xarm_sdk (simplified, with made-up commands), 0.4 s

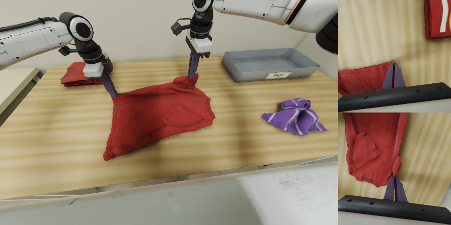R 572 -162 107, 5 -1 -100, 99 9 5, 5. L 552 200 52, 0 0 -100, 100 0 0, 4. Base. Head -7 54. Camera 142 -9 433, 58 -7 -81, -12 -99 0
right.set_servo_cartesian([572.2, -162.1, 107.1, 177.2, 0.8, 95.3])
right.set_gripper_position(32)
left.set_servo_cartesian([551.9, 200.4, 52.2, 179.8, 0.2, 89.8])
left.set_gripper_position(28)
base.move(0.0, 0.0, 0.0)
head.move(-6.9, 54.4)

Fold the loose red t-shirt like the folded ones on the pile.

right.set_servo_cartesian([534.4, -160.6, 109.5, 179.8, -0.1, 87.7])
right.set_gripper_position(41)
left.set_servo_cartesian([536.1, 200.2, 54.0, 179.9, 0.2, 89.8])
left.set_gripper_position(40)
base.move(-0.2, 0.0, 0.0)
head.move(-6.7, 54.3)
